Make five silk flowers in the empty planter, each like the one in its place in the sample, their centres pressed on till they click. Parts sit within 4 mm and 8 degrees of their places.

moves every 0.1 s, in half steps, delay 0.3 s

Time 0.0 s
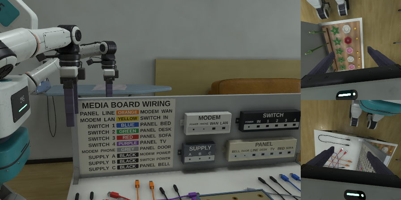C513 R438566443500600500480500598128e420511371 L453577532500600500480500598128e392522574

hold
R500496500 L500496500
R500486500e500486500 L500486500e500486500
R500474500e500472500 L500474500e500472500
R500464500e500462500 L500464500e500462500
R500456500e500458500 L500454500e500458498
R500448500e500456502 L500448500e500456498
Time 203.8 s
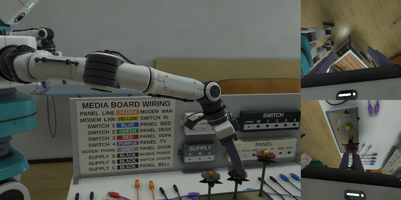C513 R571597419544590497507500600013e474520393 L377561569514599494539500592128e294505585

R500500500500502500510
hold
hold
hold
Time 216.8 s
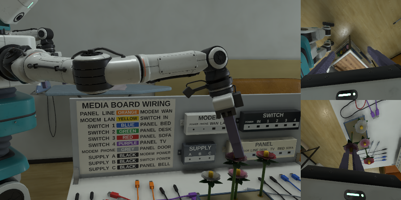C513 R562576402532594490529500596013e470520387 L376561569514599494539500592128e294504585

R508482499
R504496498
hold
hold
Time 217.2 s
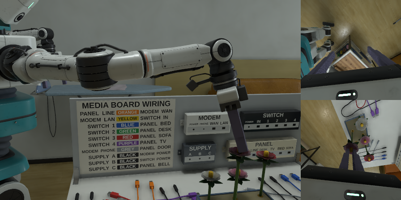C513 R564571401531594490529500596013e471518389 L377561569514599494539500592128e294504585

hold
R494508502
R490516503502500498500
R492518503
R496514502
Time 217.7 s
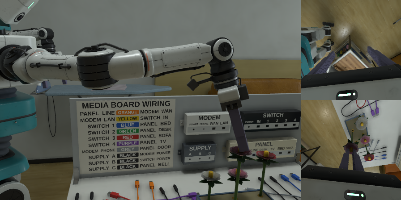C513 R565571401531594490529500596013e471518390 L377561569514599494539500592128e294504585

R498508502
hold
hold
R498502498
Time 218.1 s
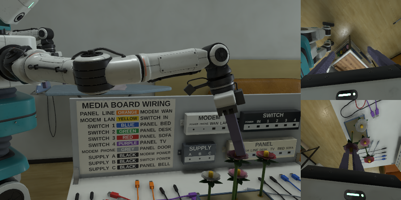C513 R563574402532594491529499596013e470520387 L377561569514599494539500592128e294504585

R498504498
R500506500
R500508500
R500508500
R498510500
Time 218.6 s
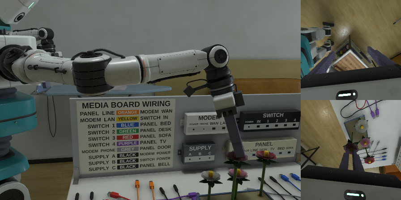C513 R563575402532594491529499596013e469521387 L377561569514599494539500592128e294504585

R500510500
R500508500
R500504500
R500502500
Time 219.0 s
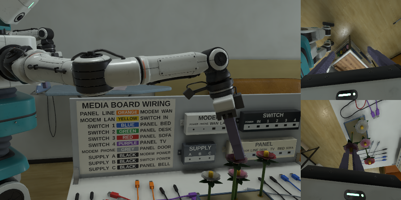C513 R562577402532594491529499596013e469521386 L377561569514599494539500592128e294504585

hold
hold
R500510500500500500509
R500518500
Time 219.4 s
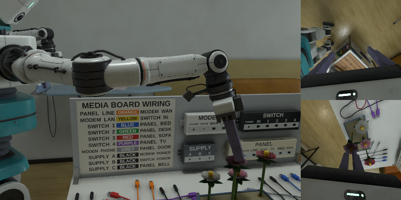C513 R563578402532594491529499596013e469521386 L377561569514599494539500592128e294504585

R500522500
R500520502
R500514500
R502508500
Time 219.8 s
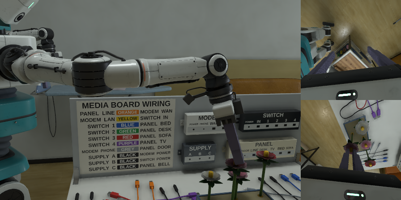C513 R563581402532594491529499596013e469521386 L377561569514599494539500592128e294504585

hold
R500502500500500500510
R498500500500500500503
hold
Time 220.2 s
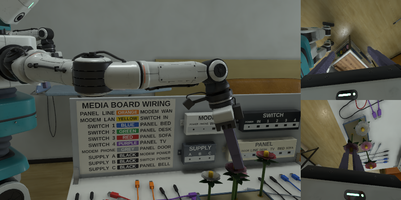C513 R563584402532594491529499596014e469521386 L377561569514599494539500592128e294504585

hold
hold
hold
hold
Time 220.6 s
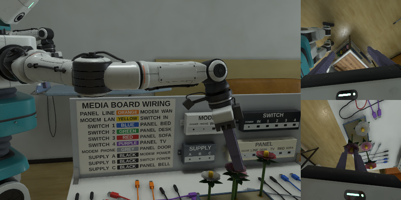C513 R563584402532594491529499596024e469521386 L377561569514599494539500592128e294504585

hold
R502500500500500500509
hold
hold
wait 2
